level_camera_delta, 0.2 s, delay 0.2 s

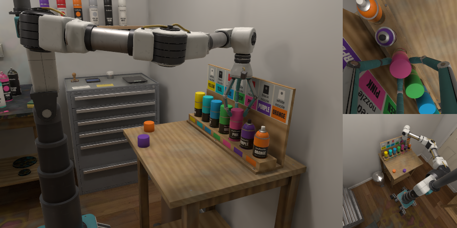R 268 355 1030, 0 100 0, -79 0 61, 46, tips 0 -28 199, 26 16 199, -24 15 199. Base. Camera 1364, 0 33 94, 100 -1 0

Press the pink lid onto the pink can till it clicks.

R499499500500500500485t500518496i478486493m520488494 B500500500
